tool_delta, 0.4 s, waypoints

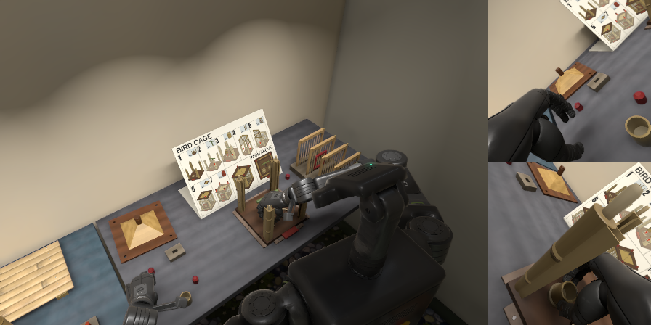R 75 960 724, -1 100 5, -91 -3 42, 27, tips 15 26 124, 24 67 125, 6 68 125, -10 43 56, -22 42 51. L -296 935 432, -8 97 24, 33 26 -91, 41, tips 14 -18 125, 24 -75 125, 6 -74 126, -10 -40 66, -22 -39 60. Base. Camera 1013, -1 68 73, 100 2 0

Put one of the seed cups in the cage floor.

R500499504500500500485t501506499i500497500m500496499r500500500l501499501 L503501501500500502499t500500500i500500500m500500500r500500500l500500500
